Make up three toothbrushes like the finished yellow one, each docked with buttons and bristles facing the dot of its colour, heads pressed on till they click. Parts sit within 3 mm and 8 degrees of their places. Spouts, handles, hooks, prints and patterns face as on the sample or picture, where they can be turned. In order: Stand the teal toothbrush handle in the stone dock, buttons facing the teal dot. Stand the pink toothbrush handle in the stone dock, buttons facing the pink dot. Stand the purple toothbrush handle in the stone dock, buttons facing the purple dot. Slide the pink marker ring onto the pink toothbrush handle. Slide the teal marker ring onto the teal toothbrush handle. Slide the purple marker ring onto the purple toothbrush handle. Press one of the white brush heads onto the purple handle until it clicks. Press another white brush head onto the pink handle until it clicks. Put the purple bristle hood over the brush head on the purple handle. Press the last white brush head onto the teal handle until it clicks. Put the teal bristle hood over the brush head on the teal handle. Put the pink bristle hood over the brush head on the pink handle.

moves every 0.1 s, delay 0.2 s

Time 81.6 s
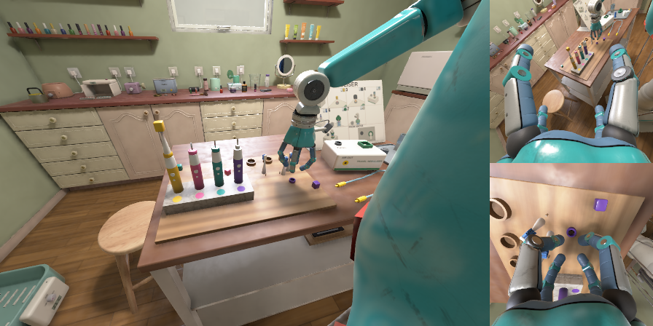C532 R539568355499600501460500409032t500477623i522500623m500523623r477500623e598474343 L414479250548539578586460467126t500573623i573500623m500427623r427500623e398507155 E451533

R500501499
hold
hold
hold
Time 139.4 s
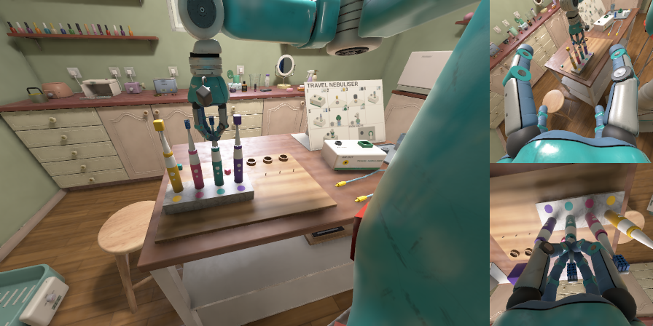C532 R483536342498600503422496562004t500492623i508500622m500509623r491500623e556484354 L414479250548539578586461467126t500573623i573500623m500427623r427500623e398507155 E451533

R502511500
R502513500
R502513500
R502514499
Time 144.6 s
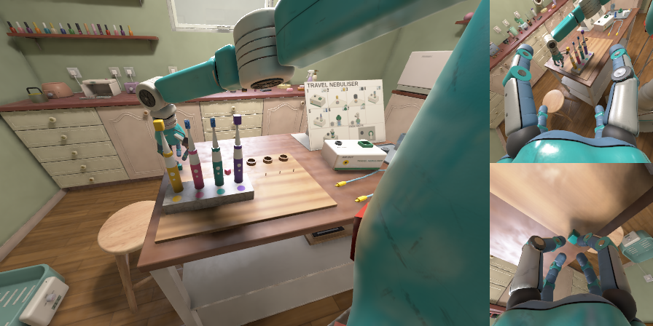C532 R445571371496598517401498489027t500480623i520500623m500521623r479500623e510497334 L414479250548539578586460467126t500573623i573500623m500427623r427500623e398507155 E451533

hold
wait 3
R500505500
R500512499
R500514498500501501500
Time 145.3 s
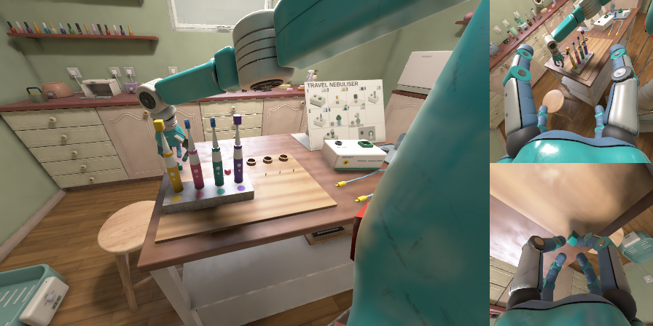C532 R445571371496599517401498489027t500480623i520500623m500521623r479500623e510497334 L414479250548539578586460467126t500573623i573500623m500427623r427500623e398507155 E451533

R500511500500502501500t500504500i495500500m500496500r504500500
R501506500m500495500r505500500
R500500499501500500500t500504500i495500500m500495500r505500500
R501499499501499500500t500504500i494500500m500495500r505500500
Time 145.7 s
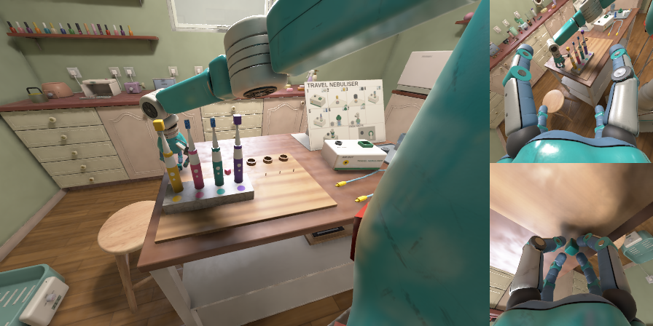C532 R444577371496599516400497491023t500482623i518500623m500518623r482500623e507500330 L414479250548539578586460467126t500573623i573500623m500427623r427500623e398507155 E451533

R501499500500499500500t500504500i494500500m500495500r505500500
R501498500500499500500t500504500i494500500m500495500r505500500
R500498499500499500500t500499500i499500499m500494499r501500499
Rt500504498i492500496m500493497r507500497
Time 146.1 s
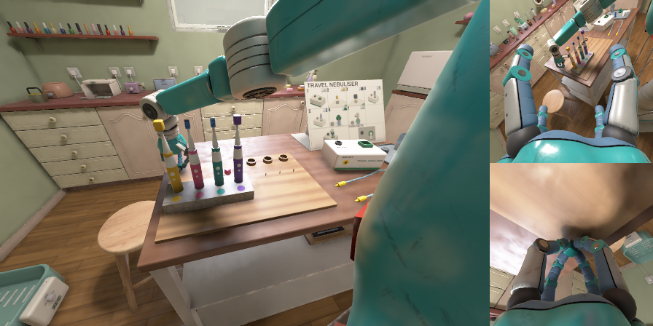C532 R444577371496598517401497489015t500486623i514500624m500514624r485500624e507500330 L414479250548539578586460467126t500573623i573500623m500427623r427500623e398507155 E451533

Rt500512494i481500489m500483490r518500490
Rt500519488i472500481m500475482r527500482
Rt500520488i471500479m500473480r528500480
R501497499
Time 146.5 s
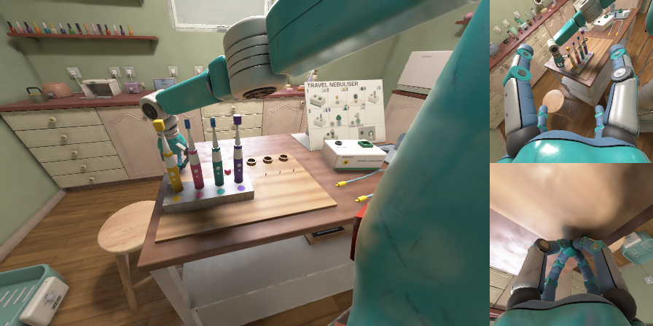C532 R444577371496598517401498489011t500487623i512500623m500512623r487500623e507500330 L414479250548539578586460467126t500573623i573500623m500427623r427500623e398507155 E451533

R501491499m500474481r527500481
R502483500500499500500i472500480
R502472499499499500500e512486517
R503462498498499499500
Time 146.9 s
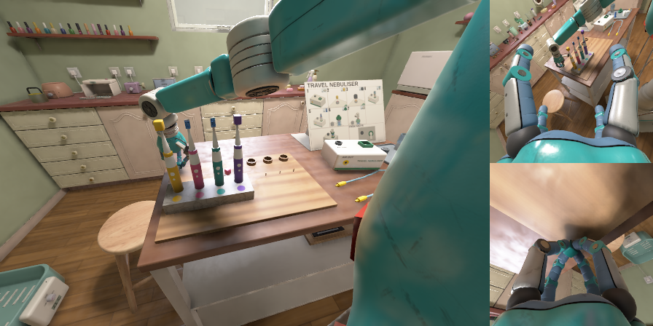C532 R444575371496598517401498489011t500487622i512500623m500511623r487500623e508499331 L414479250548539578586460467126t500573623i573500623m500427623r427500623e398507155 E451533

R506454496498499499500
R510450493498499499500
R514449490498499499500
R518451487497498499500
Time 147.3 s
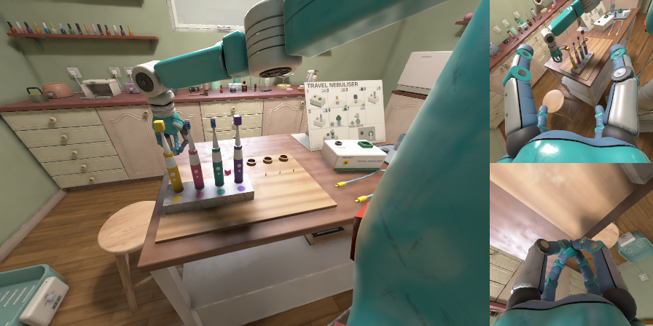C532 R447555369497599514401498487011t500487622i512500623m500511623r487500623e518490342 L414479250548539578586460467126t500573623i573500623m500427623r427500623e398507155 E451533

R523454483497498499500e528479518
R526458480497499499500
R530462477497499499500
R532466476497498499500
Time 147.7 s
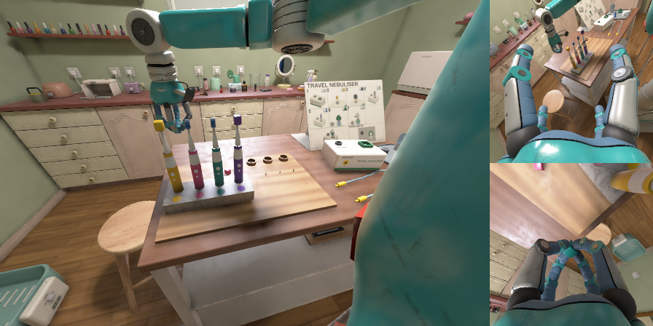C532 R455537363497599511401499485011t500487622i512500623m500511623r487500623e527483348 L414479250548539578586460467126t500573623i573500623m500427623r427500623e398507155 E451533

R534469474497498499500
R536472473497499499500
R535476474497499499500
R531481476
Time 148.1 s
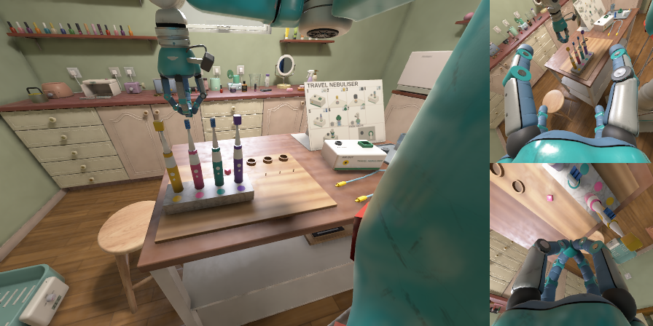C532 R471522351498600507401499483011t500487622i512500623m500511623r487500623e544475354 L414479250548539578586460467126t500573623i573500623m500427623r427500623e398507155 E451533

R527489479498499499500
R521497484498499499500
R512504491i472499480r527499482
R505507496499500500500
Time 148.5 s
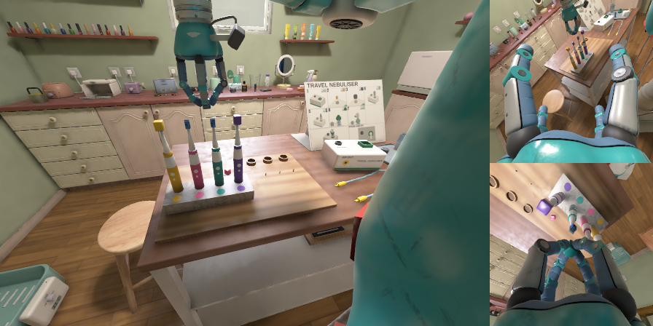C532 R482517343499600505402500481011t500487622i512500623m500511623r487500623e552473355 L414479250548539578586460467126t500573623i573500623m500427623r427500623e398507155 E451533

R502505499
hold
R500499499t500519488i472499480r527499482
Ri472499480r527499482e499498500
